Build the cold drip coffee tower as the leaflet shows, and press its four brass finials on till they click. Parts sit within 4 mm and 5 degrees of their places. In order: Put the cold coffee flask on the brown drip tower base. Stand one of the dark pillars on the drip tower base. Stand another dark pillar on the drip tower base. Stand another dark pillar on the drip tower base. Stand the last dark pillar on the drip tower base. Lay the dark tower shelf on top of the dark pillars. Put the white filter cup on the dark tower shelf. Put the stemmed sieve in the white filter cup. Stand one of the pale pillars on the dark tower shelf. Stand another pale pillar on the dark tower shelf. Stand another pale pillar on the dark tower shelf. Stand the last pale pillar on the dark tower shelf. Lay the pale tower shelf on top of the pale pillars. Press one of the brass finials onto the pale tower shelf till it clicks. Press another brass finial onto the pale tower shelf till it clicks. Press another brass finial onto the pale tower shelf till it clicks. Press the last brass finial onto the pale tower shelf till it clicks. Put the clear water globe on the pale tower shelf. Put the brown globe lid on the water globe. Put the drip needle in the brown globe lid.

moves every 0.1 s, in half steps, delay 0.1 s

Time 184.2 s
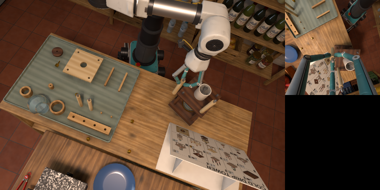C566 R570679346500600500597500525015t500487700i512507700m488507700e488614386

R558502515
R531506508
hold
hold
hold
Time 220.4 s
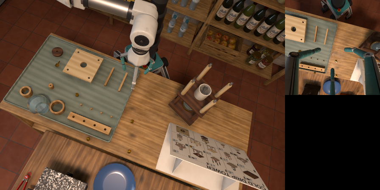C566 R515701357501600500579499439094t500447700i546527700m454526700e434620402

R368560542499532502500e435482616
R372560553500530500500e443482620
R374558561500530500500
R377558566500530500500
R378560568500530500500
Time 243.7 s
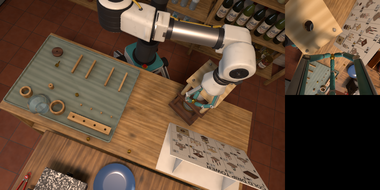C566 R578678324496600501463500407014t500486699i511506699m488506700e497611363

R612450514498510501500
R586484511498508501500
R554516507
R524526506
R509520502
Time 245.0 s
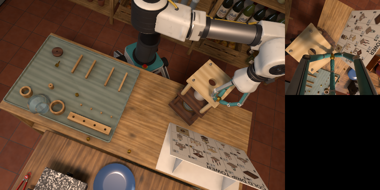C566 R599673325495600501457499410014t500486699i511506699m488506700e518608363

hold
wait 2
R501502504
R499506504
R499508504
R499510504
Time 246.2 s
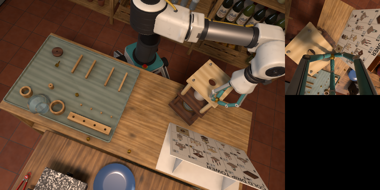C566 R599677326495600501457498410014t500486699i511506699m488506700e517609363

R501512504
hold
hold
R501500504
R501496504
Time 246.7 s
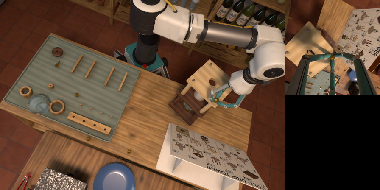C566 R599678326496600500457498410014t500487699i511506699m488507699e517610362

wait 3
R499496502t500500501i500500501m501500500
Rt500500499i499500500m500500501
Rt500499500i501500500m499500500
R501496504t500499499i501500499m499501499
Rt500498500i502501499m498501499
Rt500497500i502502500m497502500
Rt500494500i506504500m494503500
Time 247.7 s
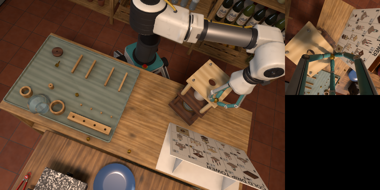C566 R598678326495600501457499410019t500484699i514507699m486508699e517610362

Rm495503500
Rt500496500i504502500
R501486504
R503466503
R496446499
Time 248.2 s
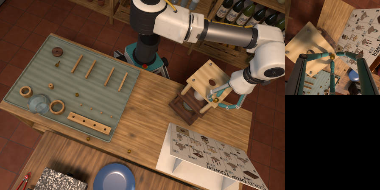C566 R599677326495600501457499410032t500478699i519511699m480511699e518609363

R483436492
R459458479502500499500
R431502463501498498500
R410546453e427526498
R398574450e420538498
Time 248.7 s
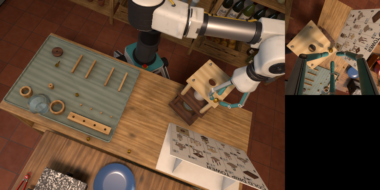C566 R594669323496600501457499410032t500478699i519511699m480511699e514607363

R396582449499498498500e423540499
R396584451e428544502
R396586451e429540506
R396588449498498499500
R396586449
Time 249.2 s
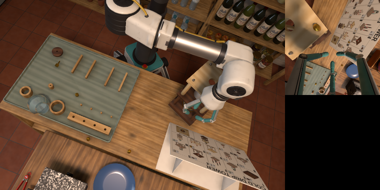C566 R573685312497600501458500409032t500478699i519511699m480511699e499614363

R396586449499498498500
R398586448499498498500
R398586448499498498500
R396586449e467534509
R396586449498498499500e475532507
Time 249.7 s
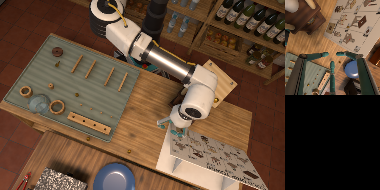C566 R551705300499600501459501409032t500478699i519511699m480511699e486623366

R396584449498498499500
R396586449
R398588450498498499500
R403594453498496499500
R416600460
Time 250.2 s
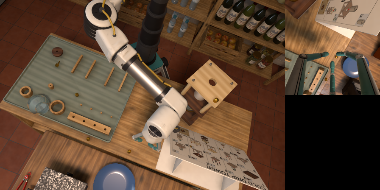C566 R530723289500600501461501408032t500478699i519511699m480511699e484630367

R435608469
R457606479
R476594490e555550497
R489568499
R495536504
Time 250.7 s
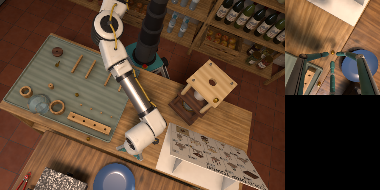C566 R519744284500600501462501408032t500478699i519511699m480511699e491640367

hold
hold
hold
hold
hold
hold
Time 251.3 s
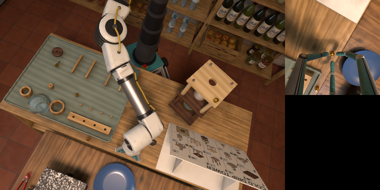C566 R519747283500600500462500408032t500478699i519511699m480511699e492641367

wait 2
R501508504
R503522503
R503536503
R502538506
R500526506
R500512506
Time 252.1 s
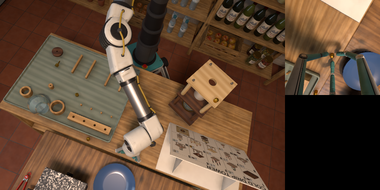C566 R519753283500600500462500407032t500478699i519511699m480511699e496644367

hold
hold
hold
Rt500509500i492496500m508495500
hold
hold
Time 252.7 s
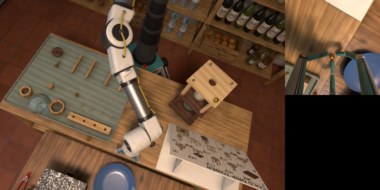C566 R519754283500600500462500408022t500483699i515509699m485509700e497646367

Rm502499500
Rt500502501i498498501m502499500
Rt500503501i497497501m504499500
Rt500504500i496496500m505499499
Rt500505499m506498499
Rt500505498i495496497m506497498
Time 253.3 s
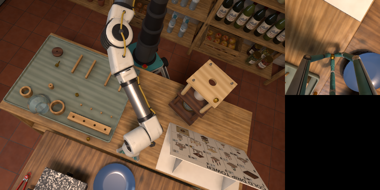C566 R519754283500600500462500408015t500487701i512507701m488507700e497646367

Rt500505497i494496496m505497497
hold
hold
hold
hold
R502478506
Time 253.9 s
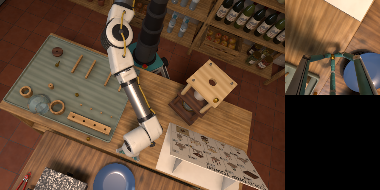C566 R519754283500600500462500408014t500487699i512506699m489508699e497646367

R502460506
R500440506
R498434507
R500448506
R501468504
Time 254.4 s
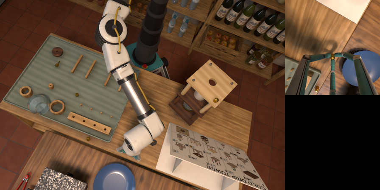C566 R519746283500600500462500408014t500487699i512506699m489508699e492642367

hold
hold
hold
R505476511
R511456518
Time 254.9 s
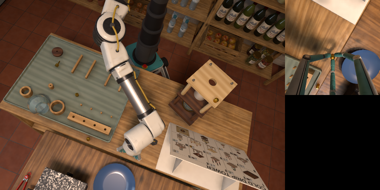C566 R519744283500600500462500408014t500487699i512506699m489508699e490640367

R526434534500502500500e461462503
R544420552
R557412569
R566406579
R570404584500502500500
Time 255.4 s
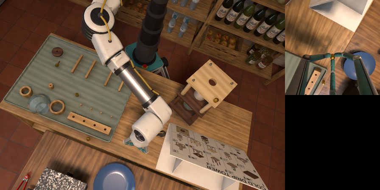C566 R528729293500600500461500408014t500487699i512506699m489508699e479631369

R572402584
R572404584
R574404583502502501500e488466503
R572404584e498466499
R572402584502502501500e501464498
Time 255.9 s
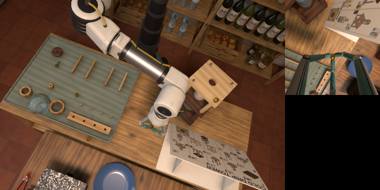C566 R542711308500600499460499408014t500487699i512506699m489508699e474624370

R572402585500502500500e503468497
R572402584500502500500e509468495
R574402583500502500500e515470494
R574404583e524468489
R574404583501502502500e530466489
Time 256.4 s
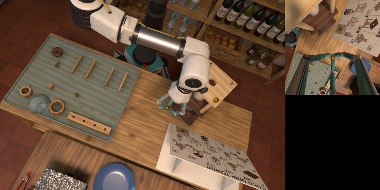C566 R556692324500600499459499409014t500487699i512506699m489508699e476618369

R572404584e536466488
R572402584500502500500e537460490
R572406584502504499500
R571416582
R566432579
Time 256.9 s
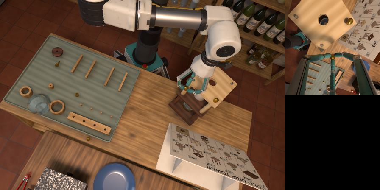C566 R571674340499600499457499410014t500487699i512506699m489508699e484610367

R552472560501502502500
R532508541
R516522520
hold
R502506506
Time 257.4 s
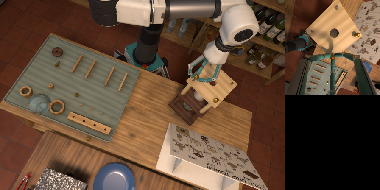C566 R578672347498600499456499410014t500487699i512506699m489508699e489609365

hold
hold
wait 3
R501500502
hold
hold
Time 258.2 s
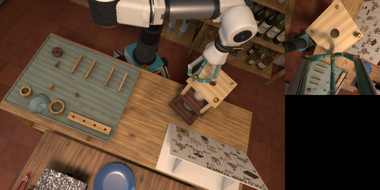C566 R578673348499600499456499410014t500487699i512506699m489508699e489609365

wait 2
R501502504
R501506502
R501510502
R501510504
R501512504
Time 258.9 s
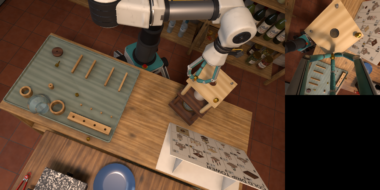C566 R578674347498600499456499410014t500487699i512506699m489508699e489610365

R501512504
R501512504
R501512504
R499512504
R499510504
